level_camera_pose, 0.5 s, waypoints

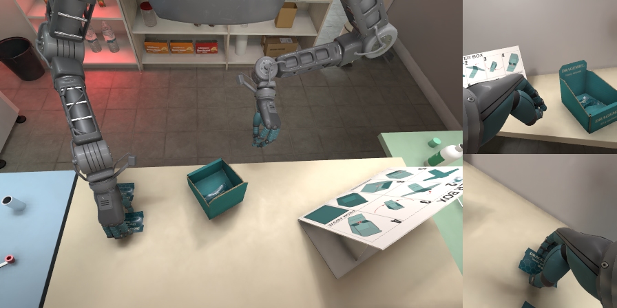R -254 726 197, 12 99 -2, 14 -4 -99, 48, tips 15 15 124, 20 79 126, 4 77 126, -13 78 122. L 120 631 424, -26 87 -43, -47 27 84, 0, tips 11 -43 120, 21 -49 125, 3 -51 126, -13 -51 121. Camera 745, 6 86 51, 100 -7 0
R436682299512599498514496401048t500500500i500500500m500500500r500500500 L530658356474587457453527584000t500500500i500500500m500500500r500500500

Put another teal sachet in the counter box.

R436682299512599498514496401030t500508500i501489500m500488500r500489500 Lt499501500i500501500m501502499
